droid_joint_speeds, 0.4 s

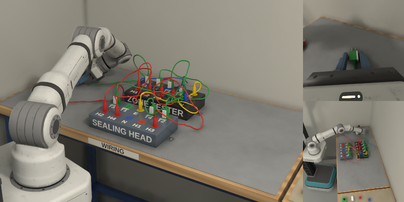R joints -30 70 51 53 86 56, 556 485 15, -61 57 -55, 68 73 0, 33. Torso joints 481. Base. Camera -534 -1001 805, 65 63 -43, 70 -71 2

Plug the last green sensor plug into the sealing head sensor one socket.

[0.00, -0.01, 0.01, 0.00, -0.01, 0.00, 1.00, 0.000, 0.000, 0.000, 0.000]
